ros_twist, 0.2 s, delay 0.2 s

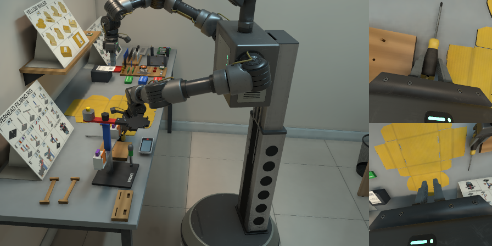R 619 -340 298, 0 0 -100, 13 99 0, 15. L 613 -77 19, 50 -12 -86, -24 -97 0, 33. Base. Camera 519 1489 1002, -13 -85 -50, -99 13 4

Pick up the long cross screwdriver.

right_twist: {linear: {x: 0.000, y: 0.000, z: 0.000}, angular: {x: 0.00, y: 0.00, z: 0.00}}
right_gripper: {position: 0.015}
left_twist: {linear: {x: -0.001, y: 0.027, z: 0.091}, angular: {x: 0.04, y: 0.16, z: -0.31}}
left_gripper: {position: 0.000}
cmd_vel: {linear: {x: 0.000, y: 0.000}, angular: {z: 0.00}}
